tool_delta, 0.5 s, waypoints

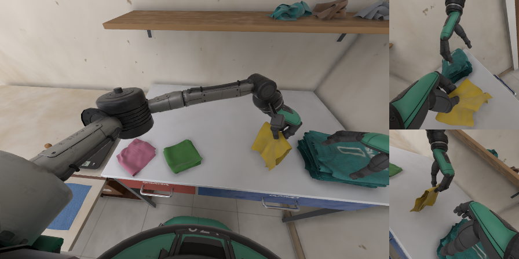R 430 350 184, -9 98 16, -23 -18 96, 88, tips 15 -5 125, 21 99 125, 4 98 125, -13 99 122, -28 99 105. L 291 366 277, 11 99 -2, -99 11 6, 0, tips 16 -43 123, 21 -58 126, 5 -56 125, -12 -51 122, -27 -52 109. Base. Head 6 46. Camera 1353, -1 76 65, 100 1 0

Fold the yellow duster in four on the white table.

R500501500500500500499t500500500i500500500m500500500r500500500l500500500 L500500500t503474487i499518493m500508496r500501500l500500500 B500500500
